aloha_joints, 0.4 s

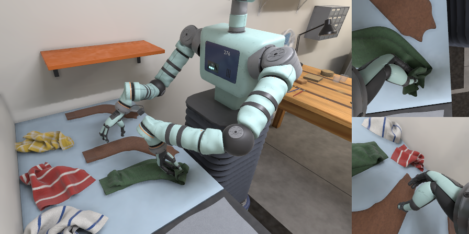R joints 35 17 -27 99 40 -104 70, 532 -108 871, 0 0 -100, 100 1 0, 53, tips 12 6 104, 18 72 105, 4 72 105. L joints 60 29 -68 83 114 -133 58, 390 149 824, -50 71 -50, -29 40 87, 0, tips 12 -29 105, 18 -41 105, 3 -42 106. Torso joints 270. Base. Camera 727 594 1414, -49 -69 -53, -83 56 3
[1.052, 0.504, -1.182, 1.446, 1.991, -2.320, 1.017, 0.01, 0.012, -0.029, 0.105, 0.018, -0.041, 0.105, 0.003, -0.042, 0.106, 0.618, 0.292, -0.463, 1.730, 0.692, -1.808, 1.219, 0.66, 0.012, 0.006, 0.104, 0.018, 0.072, 0.105, 0.004, 0.072, 0.105, 0.270, 0.000, 0.000, 0.000]

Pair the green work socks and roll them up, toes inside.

[1.077, 0.457, -1.190, 1.372, 1.999, -2.326, 1.002, 0.00, 0.017, -0.064, 0.088, 0.015, -0.021, 0.094, 0.004, -0.031, 0.099, 0.618, 0.292, -0.464, 1.730, 0.692, -1.808, 1.219, 0.66, 0.012, 0.006, 0.104, 0.018, 0.072, 0.105, 0.004, 0.072, 0.105, 0.270, 0.000, 0.000, 0.000]
